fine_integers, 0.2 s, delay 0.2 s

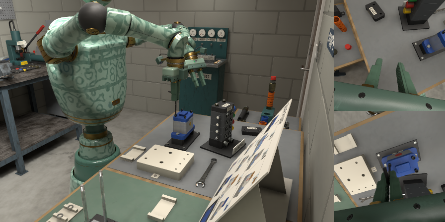R 514 -110 193, 0 0 -100, 11 99 0, 4. L 516 174 176, 48 -32 -82, -54 -84 0, 30. Base. Camera 908 -1000 506, -41 84 -35, 90 43 0
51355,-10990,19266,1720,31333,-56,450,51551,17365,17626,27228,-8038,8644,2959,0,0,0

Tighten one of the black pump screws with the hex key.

51448,-10900,19608,9062,30031,62,0,51590,17344,17603,27230,-8038,8634,2959,-14,-6,5
